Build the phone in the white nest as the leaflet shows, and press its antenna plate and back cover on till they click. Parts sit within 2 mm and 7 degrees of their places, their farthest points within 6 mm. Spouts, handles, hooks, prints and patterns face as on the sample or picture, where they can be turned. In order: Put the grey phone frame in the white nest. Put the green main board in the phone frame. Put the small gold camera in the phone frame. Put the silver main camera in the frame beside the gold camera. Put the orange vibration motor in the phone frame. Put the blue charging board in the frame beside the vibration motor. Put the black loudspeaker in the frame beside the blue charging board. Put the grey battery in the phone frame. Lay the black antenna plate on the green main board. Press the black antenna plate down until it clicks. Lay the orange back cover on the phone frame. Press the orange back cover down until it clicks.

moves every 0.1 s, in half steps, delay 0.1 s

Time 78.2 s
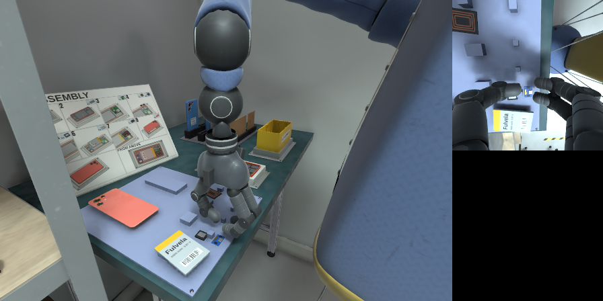C523 R499582347501600501582499442020t500478659i515520660m485521660e507434434

R482504497516500501500
R488506501
R496502498504500502500e495494484
hold
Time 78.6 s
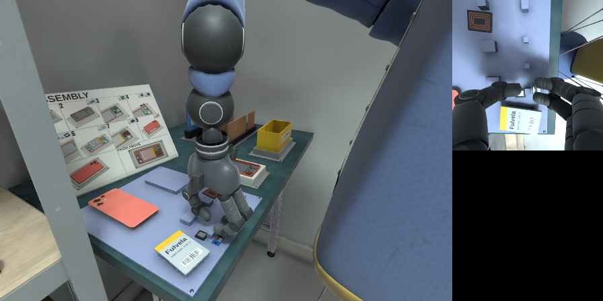C523 R495582348501599511582506442020t500478659i515520660m485521660e503431424

hold
hold
hold
hold
R502500498
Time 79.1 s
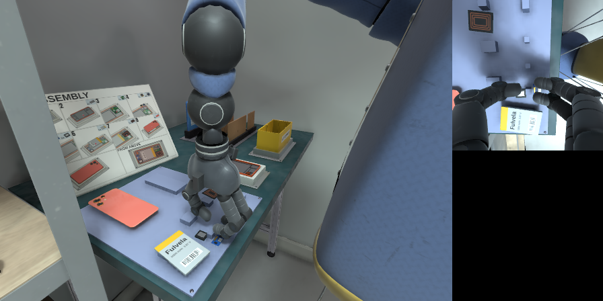C523 R495582348500599511581506442020t500478659i515520660m485521660e502430423

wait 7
R500498494
hold
hold
hold
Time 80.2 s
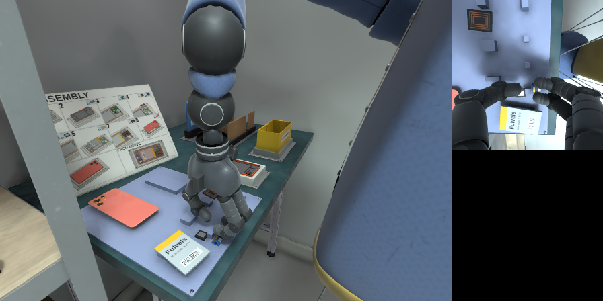C523 R495583347500599511581506442020t500478659i515520660m485521660e502430422

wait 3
R502506500
R502516504
R502520502
R500518500
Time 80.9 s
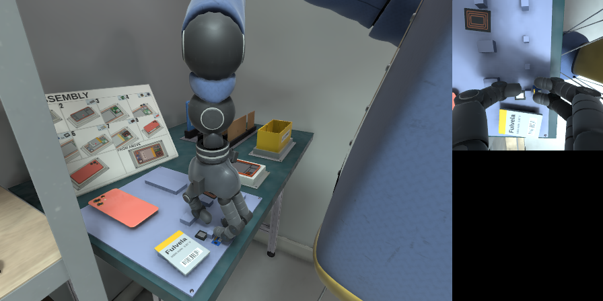C523 R495585348500599511581506442020t500478659i515520660m485521660e502432423

R500514496
R500510496
hold
hold
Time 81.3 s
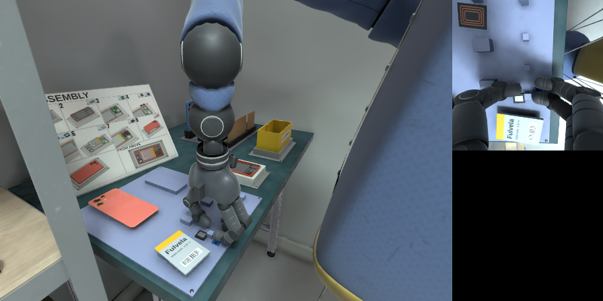C523 R495587348500599511582506442019t500478659i515520660m485519659e500434422

Rm500502502
Rm500503502
hold
R504502504m500504503
R507502510
R511500515m500505503
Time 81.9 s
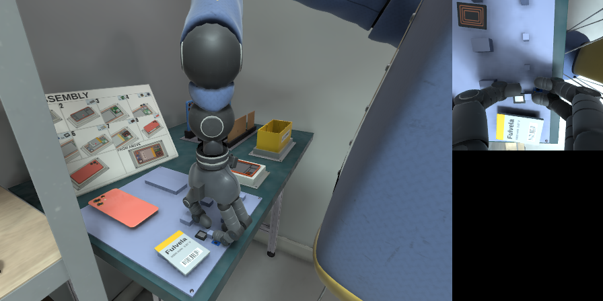C523 R495588348500599510581506442019t500478659i515520660m485519659e500435423

R513500517
R513502517m500505503
R511500515
R507500512
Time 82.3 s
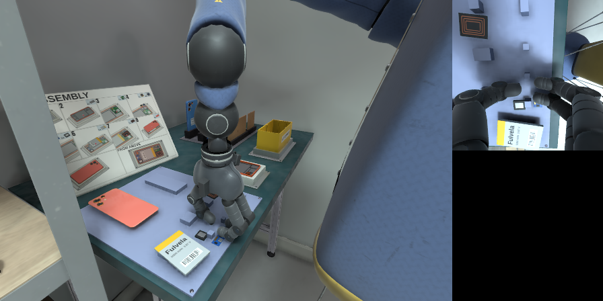C523 R497588352500599510582506442020t500478659i515520660m485521660e502435426

hold
Rm500499500
hold
hold
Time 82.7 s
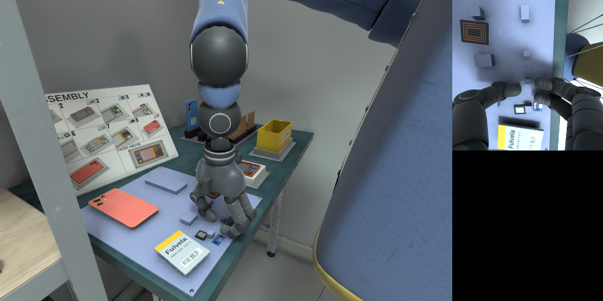C523 R498588353500599510582506442021t500478659i515520660m485523661e503435428

R500496498m500499500
R500492498
R500486498m500499499
R502480496e510482503
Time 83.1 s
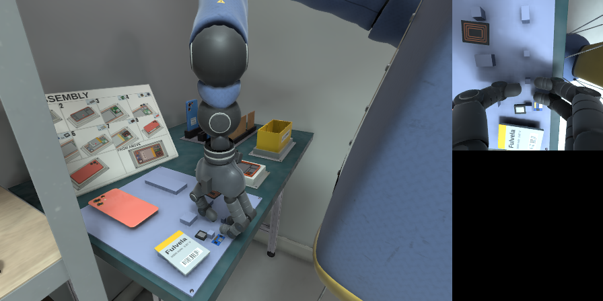C523 R498587353500599511581506442020t500478659i515520660m485521661e503434428

R502482496e508484502
Re504494504
hold
hold
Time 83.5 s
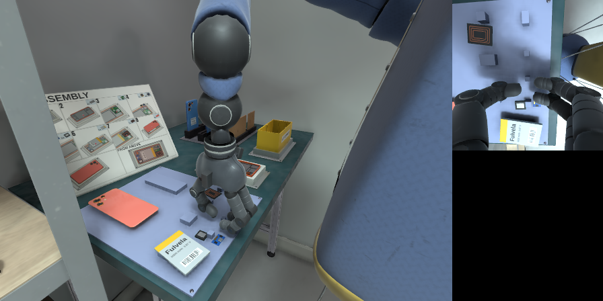C523 R498584353500599511581506442020t500478659i515520660m485521660e504431427

R500496498
R502488496496498498500
R504478492492494498500
R509480477488490499500
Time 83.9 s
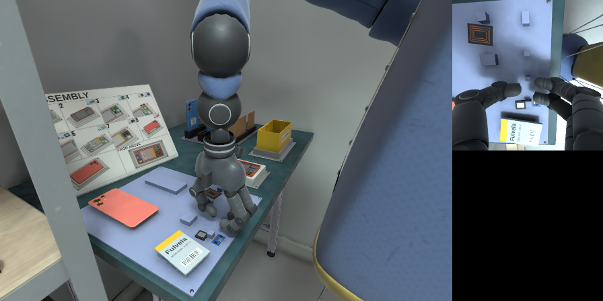C523 R498584353501600510582505443020t500478659i515520660m485521660e505431428

R512490465486488497500
R508502470488490497500
R503510484492494498500
R502508492
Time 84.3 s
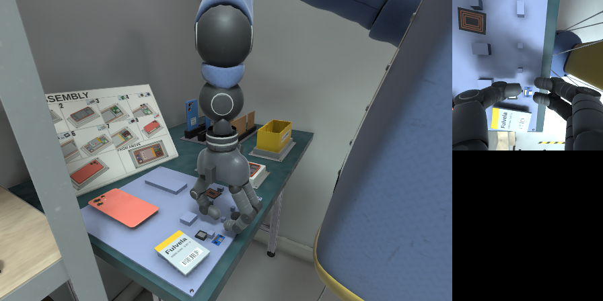C523 R500582348502600501586499449020t500478659i515520660m485521660e508433434

hold
hold
hold
hold
hold
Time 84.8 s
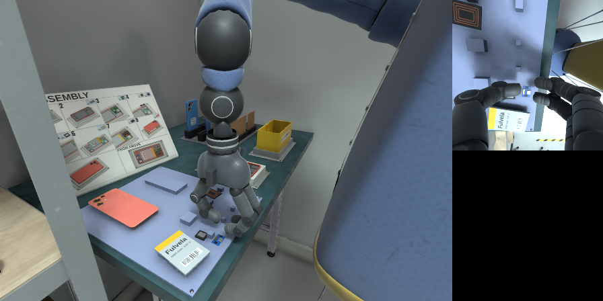C523 R500583347502600499586498450020t500478659i515520660m485521660e508434435

hold
R500490498500504500500
R500482496498510498500e512488507
R499476484498526498500
R498474470496542498500
R496480454496554498500
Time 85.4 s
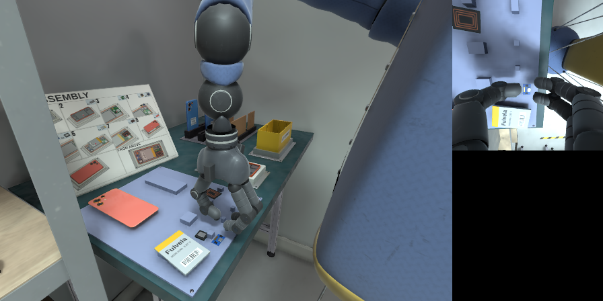C523 R500580346503600498581497442020t500478659i515520660m485521660e509432435

R495488440496558496500
R494492430496562496500e475518473
R494492428494564496500e477516473
R496492434494562498500
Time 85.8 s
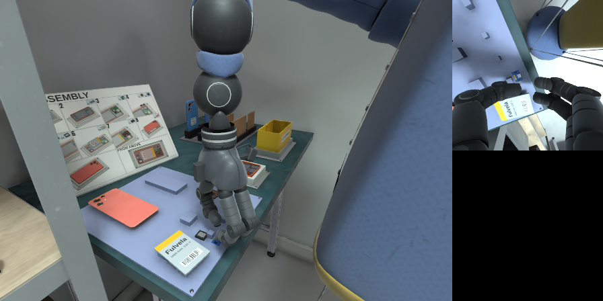C523 R499577335503600494551493414020t500478659i515520660m485521660e505434431

R497494442494558498500
R497496452496550498500
R498496464496542498500
R499496474498524498500
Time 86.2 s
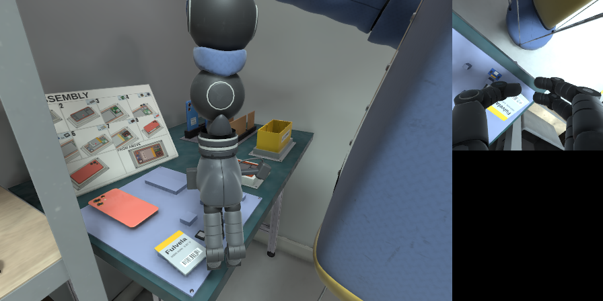C523 R498576323501599490511490401020t500478659i515520660m485521660e500438426

R499498484498508500500
R499498490
R502498496500500500500
hold
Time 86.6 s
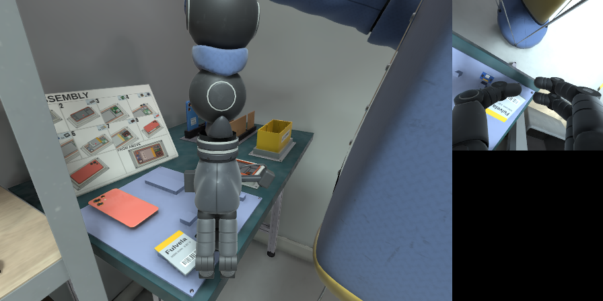C523 R498575319500599488500488401020t500478659i515520660m485521660e499439424

hold
Ri500501500
Rt500492507i500508507m500508507
Rt500473518i500530518m500529518
Rt500449519i500548519m500548519
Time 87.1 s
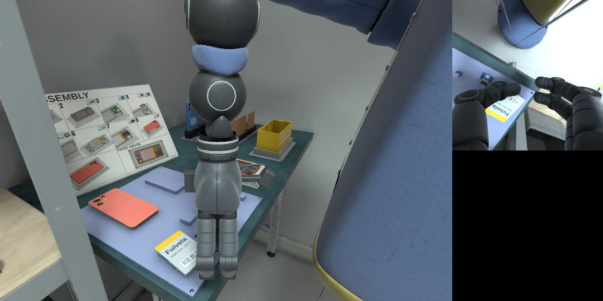C523 R498575319500599488500488401028t500474663i515525664m485525664e499439424

Rt500444511i500555511m500555511
Rt500457501
Rt500477497
Ri500511498m500511498
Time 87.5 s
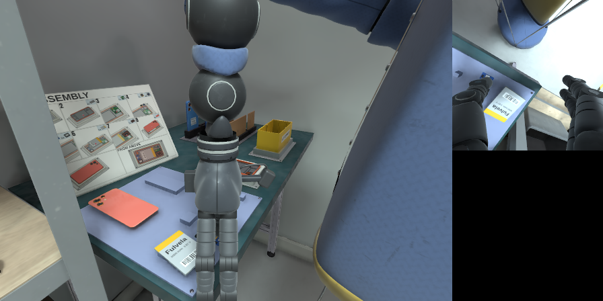C523 R498575319500599488500488401149t500411678i515583680m485583680e499439424

Rt500497499i500507498
hold
hold
hold
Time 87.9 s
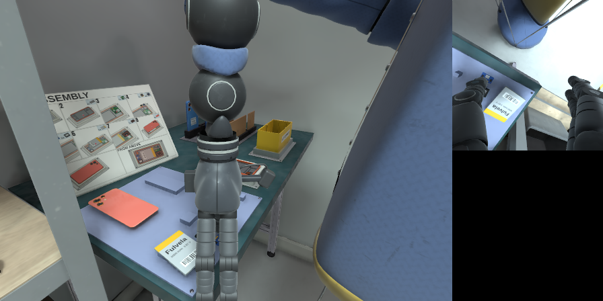C523 R498575319500599488500488401152t500408677i515590678m485590678e499439424

hold
R500512498
R502524498
R502526500e494516500
R500518500
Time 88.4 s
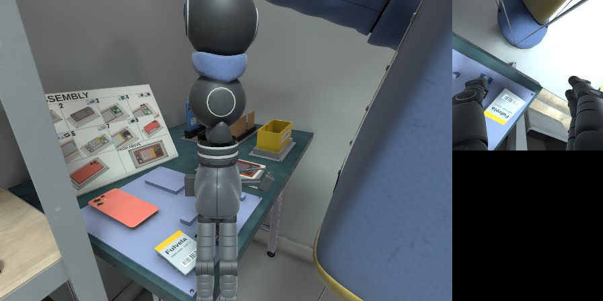C523 R498578319500599488500488401152t500408677i515590678m485590678e498442424

R500512498
R502510498
hold
hold
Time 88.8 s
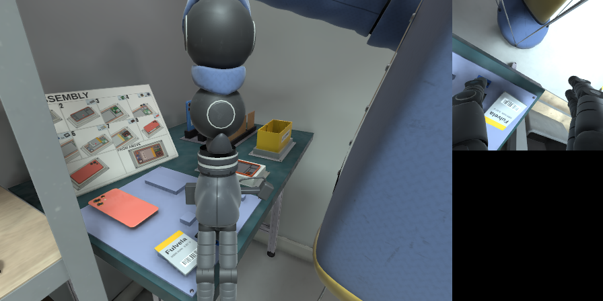C523 R498581319500599489500489401152t500408677i515590678m485590678e497443422

hold
R506502504
R508502508
R511502511
